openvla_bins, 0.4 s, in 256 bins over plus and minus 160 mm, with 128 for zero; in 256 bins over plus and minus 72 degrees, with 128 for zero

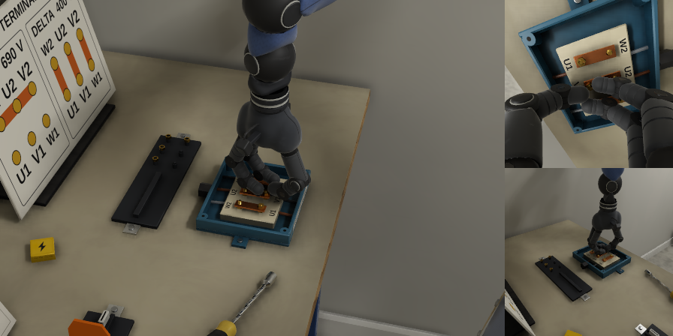R 29 37 1418, 1 77 63, -81 -37 46, 0, tips 0 -11 160, 15 13 162, -15 1 157. Base. Camera 1718, 2 -80 -60

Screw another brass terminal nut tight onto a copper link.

125 124 127 128 87 97 7 128 117 131 128 138 131 128 134 129 128 128 128
